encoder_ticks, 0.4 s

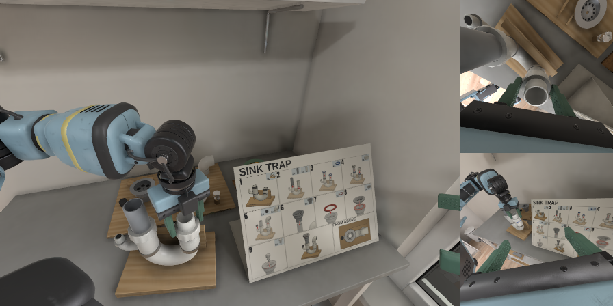R joints 72 48 -19 125 -78 69 -12, 442 -138 341, 23 89 -40, 96 -27 -4, 110. L joints 131 60 -102 129 -83 87 131, 391 258 172, 0 1 -100, 90 -44 -1, 58. Torso joints 420. Base. Camera 186 41 547, 75 38 -55, 45 -89 0
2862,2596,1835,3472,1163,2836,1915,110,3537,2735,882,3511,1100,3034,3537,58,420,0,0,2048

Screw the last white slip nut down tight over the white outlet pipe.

2860,2596,1834,3471,1162,2835,1913,110,3518,2734,866,3514,1071,3013,3541,48,420,0,0,2048
